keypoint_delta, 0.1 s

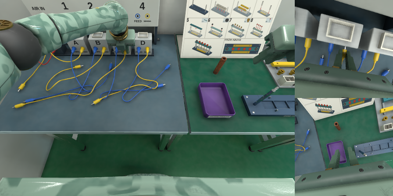R 345 296 311, 0 94 35, 100 0 0, 26. L -105 449 532, 1 94 33, 100 0 -1, 12. Base. Head 0 59. Camera 508, 0 86 52, 100 0 0

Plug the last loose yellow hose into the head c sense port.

R500500501 L498501511489499501512499500 B500500500
